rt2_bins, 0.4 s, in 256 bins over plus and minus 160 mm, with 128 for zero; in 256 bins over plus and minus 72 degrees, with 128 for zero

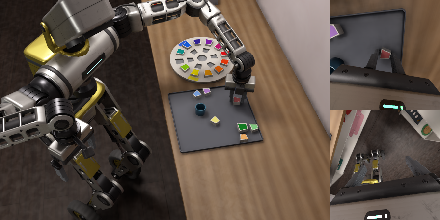R 279 -291 292, 0 0 -100, 0 -100 0, 110. L 500 356 27, 0 0 -100, 93 38 0, 34. Base. Camera 779 -609 1172, -34 52 -78, 85 52 -3

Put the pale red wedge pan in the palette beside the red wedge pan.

0 128 128 128 128 128 128 0 128 128 137 128 128 128 203 128 128 128
